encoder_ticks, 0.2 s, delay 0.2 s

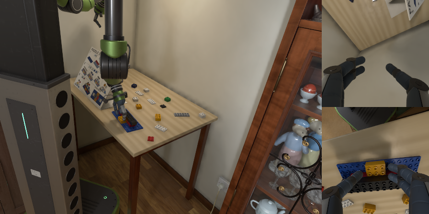R joints -29 -18 89 -19 -106 -15, 260 -182 49, 11 -9 -99, 67 74 1, 53, tips 0 -36 145, 12 35 146, -12 35 146. L joints -7 49 57 -38 -103 -63, 782 205 403, 37 1 -93, -35 93 -13, 44, tips 0 31 145, 12 -30 147, -12 -30 147. Torso joints 826. Base. Camera -706 -623 698, 85 20 -48, 28 -95 11
1714,1840,3061,1835,838,1879,53,0,-36,145,12,35,146,-12,35,146,1964,2601,2692,1611,875,1333,44,0,31,145,12,-30,147,-12,-30,147,826,0,0,2048

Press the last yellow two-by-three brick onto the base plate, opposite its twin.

1910,1866,3111,1804,780,1721,58,0,-38,146,12,38,147,-12,37,147,1964,2602,2689,1611,877,1334,44,0,31,145,12,-30,147,-12,-30,147,826,0,0,2048
